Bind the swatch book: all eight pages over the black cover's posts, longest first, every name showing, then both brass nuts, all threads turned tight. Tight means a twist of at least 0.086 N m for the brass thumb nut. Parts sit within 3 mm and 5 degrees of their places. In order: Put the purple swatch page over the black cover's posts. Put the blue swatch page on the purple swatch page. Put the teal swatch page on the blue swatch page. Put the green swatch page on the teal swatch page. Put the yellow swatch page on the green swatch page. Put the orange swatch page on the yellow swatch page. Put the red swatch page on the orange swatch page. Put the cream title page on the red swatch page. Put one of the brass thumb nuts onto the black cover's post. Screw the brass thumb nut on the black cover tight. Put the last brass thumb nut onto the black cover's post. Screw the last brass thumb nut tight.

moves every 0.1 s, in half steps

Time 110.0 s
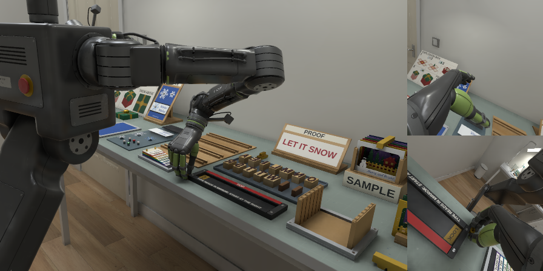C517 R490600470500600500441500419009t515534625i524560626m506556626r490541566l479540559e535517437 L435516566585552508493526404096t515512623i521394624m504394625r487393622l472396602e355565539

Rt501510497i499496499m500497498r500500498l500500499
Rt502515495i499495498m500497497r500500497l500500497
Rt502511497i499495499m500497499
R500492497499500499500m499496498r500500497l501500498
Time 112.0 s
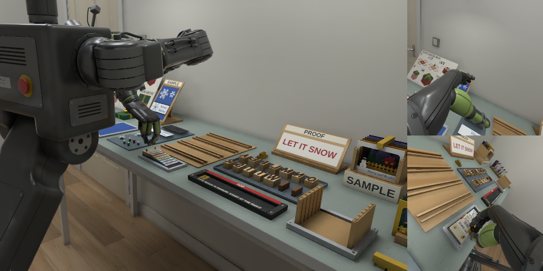C517 R456586507501600499592499461005t515538624i524561626m506554625r490542556l478542551e493509492 L434516566585552508493526404096t515512623i521394624m504394625r487393622l472396602e356565539

R487498513503478500500i498490496m500498499
R493500507501486501500
R496504504501492501500t502508498i498492497m501499500
R497504500500496500500
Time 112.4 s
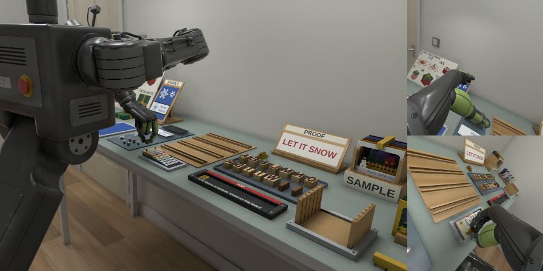C517 R454587510500600500596500472005t515537624i524561625m506554625r490542556l478542551e491508493 L434516566585552508493526404096t515512623i521394624m504394625r487393622l472396602e356565539

hold
R500498497t501510497
hold
hold
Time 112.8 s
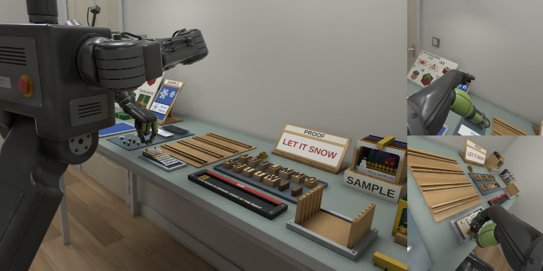C517 R453587510501600500596499473006t515537624i523561625m507554625r490542556l478542551e490508493 L434516566585552508493526404096t515512623i521394624m504394625r487393622l472396602e356565539

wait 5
Rt501511496i499491497
hold
R503498497
hold
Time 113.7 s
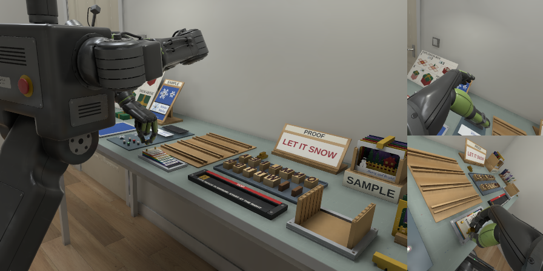C517 R453587510501600500596499473005t515537624i524561625m507554625r490542556l478542551e491508493 L434516566585552508493526404096t515512623i521394624m504394625r487393622l472396602e356565539

R501498496
hold
hold
R499504496500500497500
R497510494e496524504
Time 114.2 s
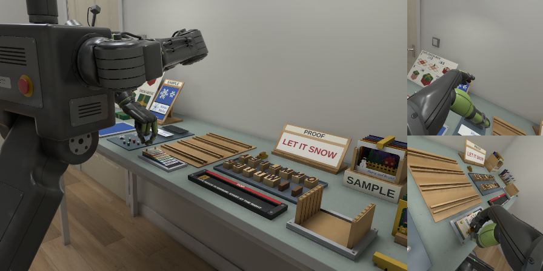C517 R453588510502600500596498473005t515537624i524561625m507554625r490542556l478542551e490509493 L434516566585552508493526404096t515512623i521394624m504394625r487393622l472396602e356565539

R497512494500500497500e500530503
R500508494500500497500e501526501
R499504496500500497500e499524501
R499504496500500497500e499522501
